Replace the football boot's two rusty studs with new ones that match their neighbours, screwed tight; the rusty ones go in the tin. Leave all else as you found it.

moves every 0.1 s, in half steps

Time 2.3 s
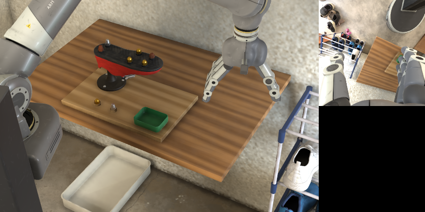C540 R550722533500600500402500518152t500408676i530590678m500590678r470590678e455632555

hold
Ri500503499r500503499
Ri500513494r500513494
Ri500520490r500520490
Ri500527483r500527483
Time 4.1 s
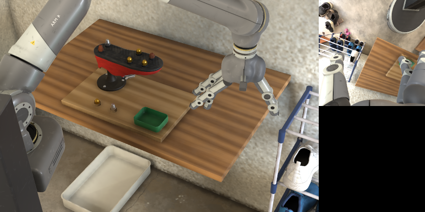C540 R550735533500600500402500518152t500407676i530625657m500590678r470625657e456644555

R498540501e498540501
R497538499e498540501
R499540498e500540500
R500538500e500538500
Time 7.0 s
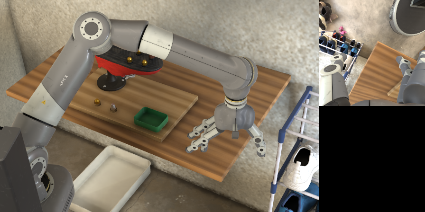C540 R545777536500600500401500511141t500416677i530625657m500580679r470625657e452687555

R434474555500466500500t500509499m500490499
R428472561500456500500t500507499m500490499
R425470564498448501500t500507500m500489500
R426470566499444503500t500507500m500488500
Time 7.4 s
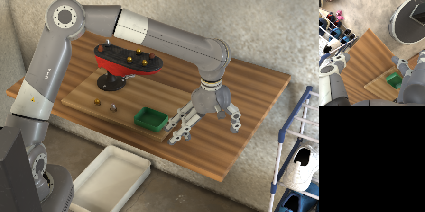C540 R531771548501600500402501481122t500424676i530625657m500569678r470625657e435677556

R426470566501440502500t500507500m500488500
R425470564501438502500t500508500m500488500
R425470564498436501500t500508499m500488500
R425470564498436501500t500508499m500488500
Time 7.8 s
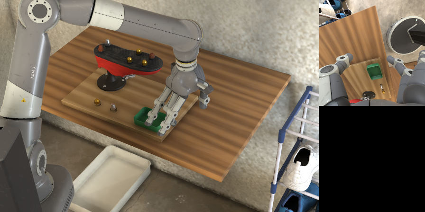C540 R512764564501600500426501433095t500434676i530625657m500552678r470625657e420666549

R425470564501436502500t500509500m500488500
R425470564501436502500t500509500m500488500
R427470564499440503500t500510500m500488500
R426472566499446503500t500510500m500488500
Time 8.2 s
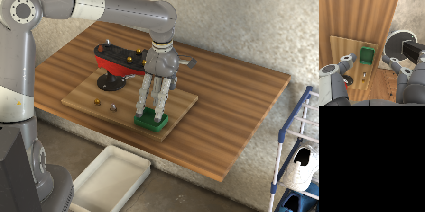C540 R495757578500600500466500406070t500444676i530625657m500538678r470625657e411659540

R427472564501450502500t500510500m500488500
R431472558501458502500t500512500m500488500
R439476551500468500500t500512500m500495500
R457482540500478500500t500512500m500496500
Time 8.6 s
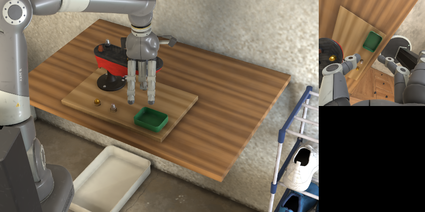C540 R481751591501600500495500400046t500457676i530625657m500527678r470625657e405656533

R471488527501488502500t500512500
R487496511t500512500
R496500501t500504500m500499500
Rt500506498i500497503m500489497r500497503
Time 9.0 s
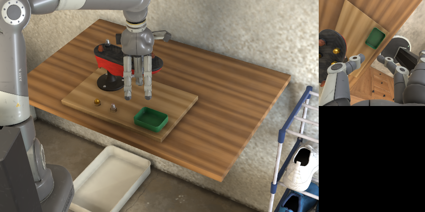C540 R478750593500600500499500400034t500468676i530625657m500524678r470625657e404655533

Rt500504500i500500501m500499500r500500501
R501500504t500505500
R504498518i500501499m500505501
R509494537
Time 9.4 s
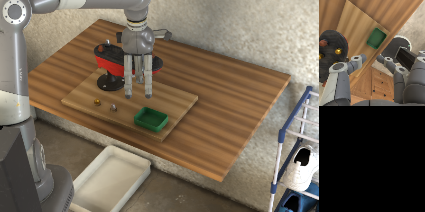C540 R479750594500600500498500400028t500472676i530624658m500523678r470624658e404656534

R516492564r500501499
R519494586500498500500
R523498596
R523500598
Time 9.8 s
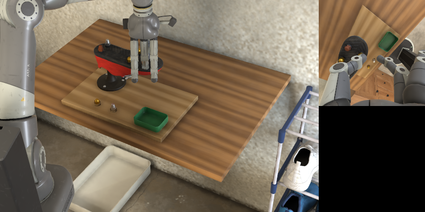C540 R483749615500600499499499400028t500473676i530623658m500524678r470623658e408665550

R521500590r500502498
R517500581
R515500561
R509500539
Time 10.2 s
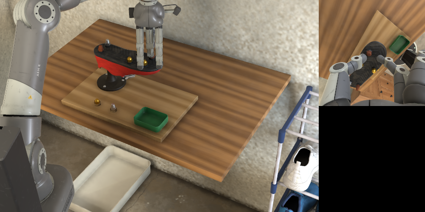C540 R486749629500600499499499400028t500473676i530623658m500524678r470623659e415676562

R504498518
hold
hold
R500500500
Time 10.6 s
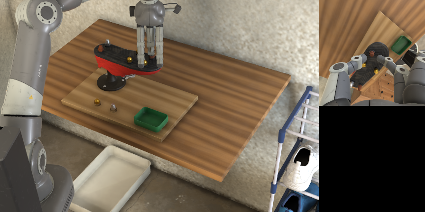C540 R487749632500600500499500400028t500473676i530623658m500524678r470623659e416677564

R500502500
R499512498
R501524497
R502530499
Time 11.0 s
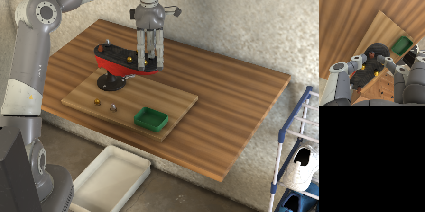C540 R487752632500600500499500400028t500473676i530623658m500524678r470623659e415677564

R500526500
R499516498
hold
R500500500
Rt500504500m500496500r500502498
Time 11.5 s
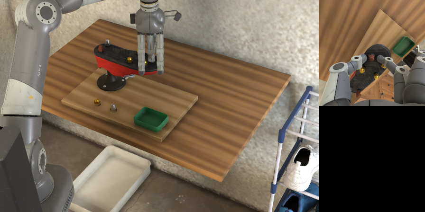C540 R487755631500600500499500400028t500473676i530623658m500524678r470623659e415678564

hold
Rt500504500m500496500
Rt500504500m500495500
Rt500504500
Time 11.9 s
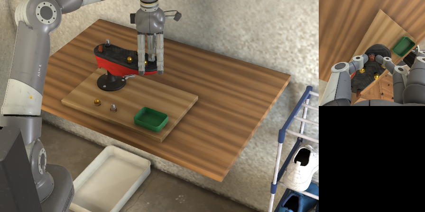C540 R487755631500600500499500400019t500477676i530623658m500520678r470622660e415678564

Rt500504500m500495500
Rt500504500m500495500
Rt500501500m500499500
Rt500509496i500499500m500485493r500501499
Rt500518491i500496503m500472485r500497502
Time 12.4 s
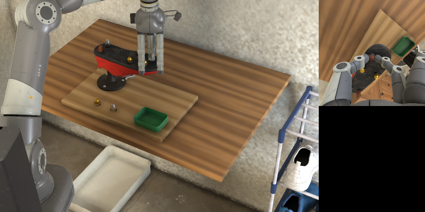C540 R487755631500600500499500400012t500480676i530622659m500516678r470622660e415678564

Rt500524488i500493506m500464479r500493505
R500498500500492500500i500494505m500464480r500493506
R500498500500484500500t500524489i500495504m500464480r500495503
R500498500500474500500i500495503r500498502
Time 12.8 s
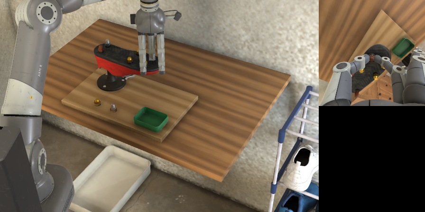C540 R487755632500600500505500400010t500482675i530613667m500515677r470611668e415678564

R500498500500460500500i500496503r500496502
R500498500502438499500i500498501r500493504
R502498499502418499500
R502498499500404500500t500523489r500493504
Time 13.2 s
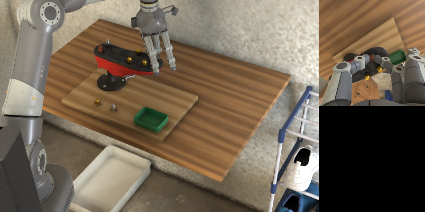C540 R487755632500600500541500409010t500482675i530606672m500515677r470605671e418676561

R502498499500396500500
R502498499500394500500r500495502
R503498501500396500500
R503498501500398500500i500505497r500497501
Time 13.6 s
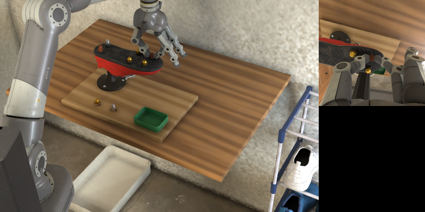C540 R487755632500600500597500475010t500482675i530603673m500515677r470598675e423673558

R503498501500398500500t500520491m500469484r500497501
R503498501500404500500t500509497i500501499m500486495r500499500
R501498502501418502500t500499500i500497502m500501500r500501500
R501498502501470502500t500499500i500497502m500502500
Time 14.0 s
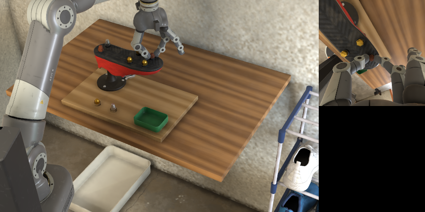C540 R487755632500600500589500545012t500480675i530605672m500516678r470597675e427672555

R502500499500532500500t500498500i500498502m500503500
R500500500500574500500t500497499i500499500m500504499
R500500500500596500500i500503498m500504500r500504498
R500502500500602500500t500498499
